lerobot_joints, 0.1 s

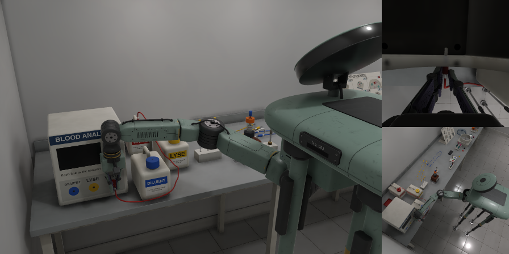R joints -25 102 -93 58 92 -92 82, 652 532 878, 18 0 -98, 0 -100 0, 12. Torso joints 597. Base. Camera -500 682 1565, 86 -35 -37, -38 -93 0
{"j1.pos": -24.9, "j2.pos": 102.0, "j3.pos": -93.2, "j4.pos": 58.1, "j5.pos": 91.8, "j6.pos": -92.4, "j7.pos": 82.4, "grip.pos": 10, "t1.pos": 597.3, "forward.pos": 0.0, "left.pos": 0.0, "turn_left.pos": 0.0}

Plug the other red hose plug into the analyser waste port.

{"j1.pos": -24.8, "j2.pos": 101.9, "j3.pos": -93.7, "j4.pos": 56.2, "j5.pos": 90.3, "j6.pos": -92.0, "j7.pos": 81.3, "grip.pos": 0, "t1.pos": 597.2, "forward.pos": 0.0, "left.pos": 0.0, "turn_left.pos": 0.0}
